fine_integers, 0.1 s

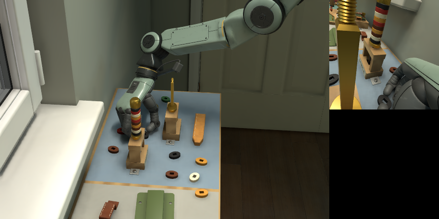R 573 172 2, -30 13 -94, 40 91 0, 9, tips 22 35 128, 24 74 130, 8 52 87, -13 49 78. Camera 33 1152 813, 37 -76 -54, -90 -43 0
57309,17175,180,-5819,-27490,-966,864,2218,3525,12849,2376,7388,13037,803,5211,8717,-1350,4863,7796

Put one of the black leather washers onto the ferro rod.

57314,17176,370,-5817,-27490,-967,0,2318,3825,12649,2476,6988,12837,803,5210,8317,-1350,4863,7396
